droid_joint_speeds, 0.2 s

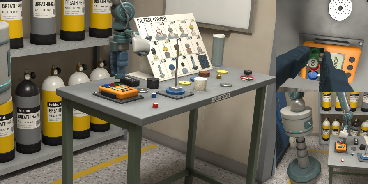R joints 1 57 98 -1 25 166, 588 -8 76, -1 0 -100, 23 -97 0, 23. Torso joints 333. Base. Camera -14 -1642 511, 37 89 -28, 93 -37 4

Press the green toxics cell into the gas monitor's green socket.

[0.01, 0.04, -0.02, 0.00, -0.02, 0.00, 0.84, 0.000, 0.000, 0.000, 0.00]
